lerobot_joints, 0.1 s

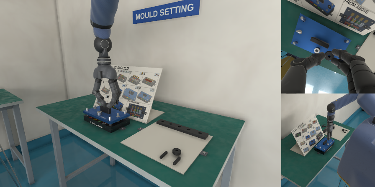R joints 103 36 -116 122 -69 -1 -137, 625 -151 900, 1 0 -100, 65 -76 1, 18, tips 0 -20 176, 15 20 178, -15 20 178. Torso joints 713. Base. Camera 378 -854 1136, 51 82 -26, 85 -53 -1
{"j1.pos": 103.4, "j2.pos": 35.9, "j3.pos": -115.8, "j4.pos": 121.8, "j5.pos": -69.5, "j6.pos": -0.6, "j7.pos": -137.3, "grip.pos": 12, "thumb_x.pos": 0.0, "thumb_y.pos": -20.1, "thumb_z.pos": 176.3, "index_x.pos": 15.2, "index_y.pos": 20.1, "index_z.pos": 178.1, "middle_x.pos": -15.2, "middle_y.pos": 19.8, "middle_z.pos": 177.9, "t1.pos": 713.2, "forward.pos": 0.0, "left.pos": 0.0, "turn_left.pos": 0.0}

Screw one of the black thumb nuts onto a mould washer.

{"j1.pos": 103.5, "j2.pos": 30.9, "j3.pos": -114.1, "j4.pos": 121.9, "j5.pos": -69.4, "j6.pos": 0.7, "j7.pos": -142.6, "grip.pos": 2, "thumb_x.pos": 0.0, "thumb_y.pos": -12.5, "thumb_z.pos": 173.5, "index_x.pos": 15.2, "index_y.pos": 14.2, "index_z.pos": 175.7, "middle_x.pos": -15.2, "middle_y.pos": 13.9, "middle_z.pos": 176.1, "t1.pos": 713.0, "forward.pos": 0.0, "left.pos": 0.0, "turn_left.pos": 0.0}
